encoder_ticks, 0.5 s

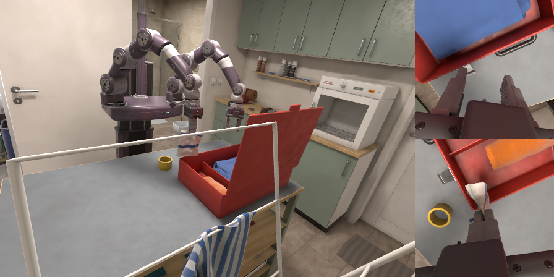R joints -27 32 11 85 -1 45 -50, 490 29 1109, 12 5 -99, 97 -22 10, 3. L joints 23 23 22 94 6 39 -62, 447 339 1070, 6 -5 -100, -57 -82 1, 52. Torso joints 819. Base. Camera 1220 -514 1462, -69 61 -38, 61 78 13
1740,2410,2172,3017,2040,2558,1481,3,2311,2315,2295,3113,2113,2496,1338,52,819,0,0,2048

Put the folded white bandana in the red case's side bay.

1722,2462,2157,2956,2048,2579,1416,0,2311,2315,2295,3113,2113,2496,1338,52,819,0,0,2048
